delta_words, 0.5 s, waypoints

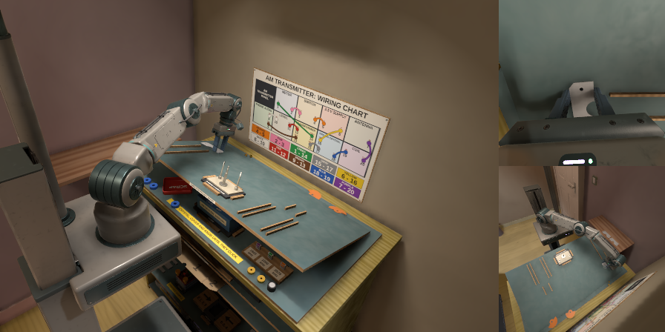R -90 799 1325, -24 95 -22, -61 -32 -72, 43. Base. Camera 1700, 4 56 83, 100 -7 0

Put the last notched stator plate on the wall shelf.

R left 34 up 43 away 8 tipaway 1 ccw 7 tipright 1 close 5 B500500499
